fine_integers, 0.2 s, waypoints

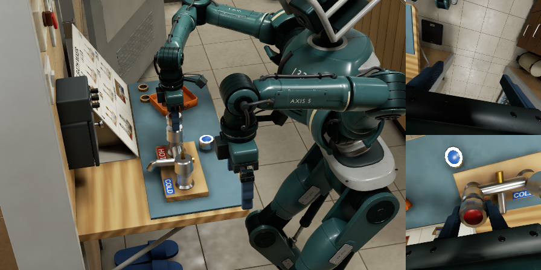R 424 -135 142, 1 0 -100, 1 100 0, 46. L 372 466 395, 0 0 -100, 0 100 0, 110. Base. Camera 601 1456 1263, -13 -80 -59, -98 19 -4
42401,-13502,14217,90,31329,13,4636,37170,46637,39537,1,-31415,6,11000,0,0,0

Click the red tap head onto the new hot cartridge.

42412,-13500,14367,211,31335,68,3640,37140,46650,39530,1,-31418,4,11000,30,16,3
